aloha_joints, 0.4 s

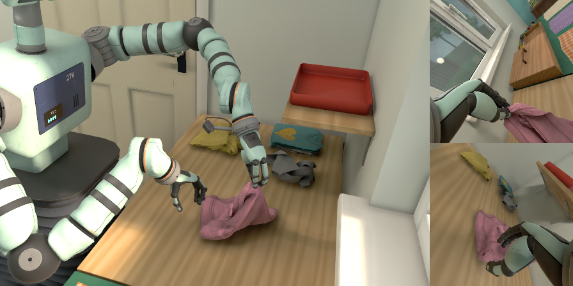R joints 44 29 -38 117 67 -98 36, 459 -36 117, 14 -9 -99, 57 82 0, 40, tips 12 13 104, 18 66 105, 3 66 105. L joints 106 37 -97 78 94 -32 30, 624 -31 222, 18 -7 -98, -63 76 -17, 0, tips 11 -31 106, 18 -42 105, 3 -41 106. Torso joints 228. Base. Camera 719 -689 723, -24 82 -52, 95 30 2
[1.850, 0.651, -1.698, 1.363, 1.637, -0.563, 0.524, 0.00, 0.011, -0.031, 0.106, 0.018, -0.042, 0.105, 0.003, -0.041, 0.106, 0.769, 0.501, -0.662, 2.034, 1.164, -1.718, 0.623, 0.49, 0.012, 0.013, 0.104, 0.018, 0.066, 0.105, 0.003, 0.066, 0.105, 0.228, 0.000, 0.000, 0.000]

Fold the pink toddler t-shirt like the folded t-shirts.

[1.851, 0.652, -1.698, 1.363, 1.637, -0.564, 0.525, 0.00, 0.014, -0.047, 0.100, 0.017, -0.033, 0.102, 0.004, -0.035, 0.103, 0.866, 0.369, -0.719, 1.826, 1.071, -1.660, 0.495, 0.52, 0.012, 0.012, 0.104, 0.018, 0.066, 0.105, 0.003, 0.067, 0.105, 0.228, 0.000, 0.000, 0.000]
